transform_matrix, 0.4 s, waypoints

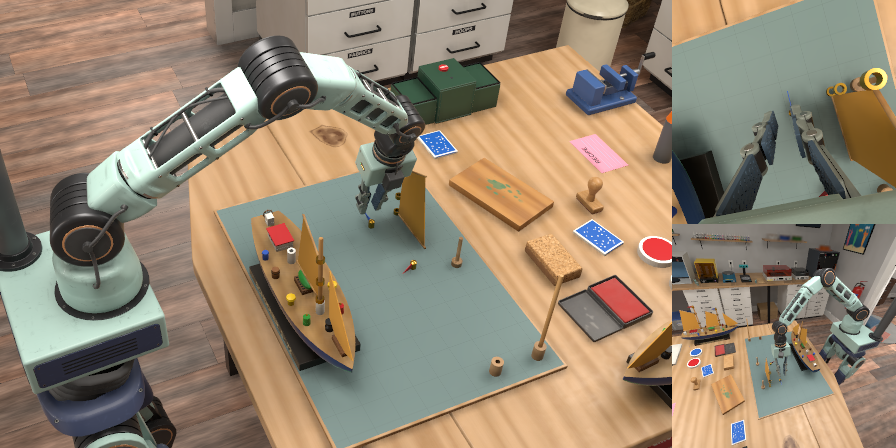R 594 109 86, 1 31 -95, 100 -7 -1, 21. Base. Camera -90 -999 1254, 35 64 -69, 89 -46 3
matrix: 0.073 0.997 0.012 0.594 0.947 -0.073 0.313 0.109 0.313 -0.011 -0.950 0.086; gripper: 0.021
base: 0.000 0.000 0.000

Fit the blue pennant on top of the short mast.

matrix: 0.077 0.997 0.031 0.603 0.937 -0.083 0.338 0.109 0.340 0.003 -0.940 0.065
